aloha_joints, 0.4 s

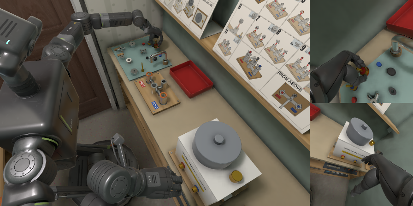R joints 89 82 -59 138 -102 87 -125, 362 -292 237, 0 0 -100, 100 0 0, 96, tips 15 -12 123, 21 106 124, 4 106 125, -13 107 122, -28 104 102. L joints 60 78 -60 75 80 -48 8, 511 584 69, 0 -1 -100, -99 -17 0, 22, tips 15 -24 124, 24 -61 125, 6 -61 125, -10 -41 57, -21 -40 52. Torso joints 255. Base. Camera 347 -406 834, 8 56 -82, 99 -17 -2
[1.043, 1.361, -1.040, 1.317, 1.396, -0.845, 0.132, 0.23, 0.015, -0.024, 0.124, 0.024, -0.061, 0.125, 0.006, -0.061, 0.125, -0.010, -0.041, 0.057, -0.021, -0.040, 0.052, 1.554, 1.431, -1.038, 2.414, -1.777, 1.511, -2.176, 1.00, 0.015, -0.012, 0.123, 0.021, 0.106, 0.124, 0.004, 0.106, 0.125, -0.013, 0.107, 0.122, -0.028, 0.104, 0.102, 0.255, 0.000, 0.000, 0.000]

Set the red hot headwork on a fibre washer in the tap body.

[1.123, 1.406, -1.008, 1.574, 1.103, -1.093, 0.688, 0.08, 0.018, -0.049, 0.117, 0.022, -0.049, 0.121, 0.006, -0.050, 0.120, -0.010, -0.042, 0.056, -0.021, -0.041, 0.051, 1.554, 1.431, -1.038, 2.414, -1.778, 1.511, -2.176, 1.00, 0.015, -0.012, 0.123, 0.021, 0.106, 0.124, 0.004, 0.106, 0.125, -0.013, 0.107, 0.122, -0.028, 0.104, 0.102, 0.255, 0.000, 0.000, 0.000]
